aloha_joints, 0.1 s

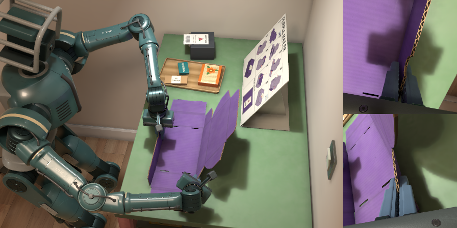R joints 69 29 -59 45 117 -83 -54, 608 -157 47, -2 81 -58, 87 -28 -41, 2. L joints 106 17 -114 96 103 -70 -16, 448 34 39, 3 0 -100, -100 0 -3, 6. Torso joints 352. Base. Camera 713 -1127 1391, -13 68 -72, 99 15 -3
[1.852, 0.293, -1.984, 1.675, 1.790, -1.215, -0.277, 0.05, 1.196, 0.506, -1.025, 0.782, 2.037, -1.442, -0.937, 0.02, 0.352, 0.000, 0.000, 0.000]

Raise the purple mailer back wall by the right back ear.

[1.852, 0.301, -1.983, 1.685, 1.787, -1.210, -0.277, 0.16, 1.191, 0.511, -1.022, 0.792, 2.039, -1.433, -0.936, 0.00, 0.352, 0.000, 0.000, 0.000]
